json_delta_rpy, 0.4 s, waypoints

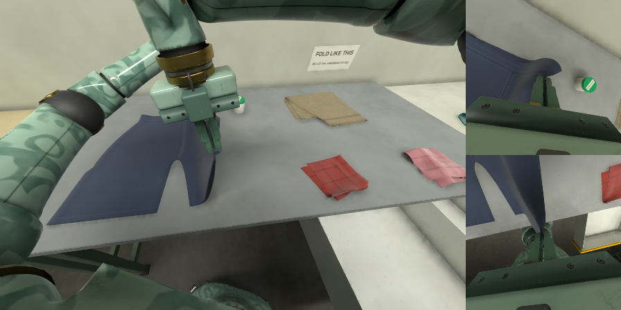R 373 106 1070, -5 -17 -98, 42 -90 13, 5. L 715 307 999, 50 20 -84, 53 -84 12, 4. Base. Head 14 49. Camera 183 20 1276, 64 16 -75, 25 -97 0

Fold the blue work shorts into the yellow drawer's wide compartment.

{"right": {"position": {"x": -0.5, "y": 0.2, "z": 0.5}, "rotation": {"roll": -0.1, "pitch": 0.0, "yaw": 0.0}, "grip": 0.00}, "left": {"position": {"x": 0.2, "y": -0.1, "z": 0.0}, "rotation": {"roll": 0.0, "pitch": -0.1, "yaw": 0.0}, "grip": 0.05}, "base": {"forward": 0.1, "left": 0.2, "turn_left": 0.0}, "head": {"pan": -0.1, "tilt": 0.0}}
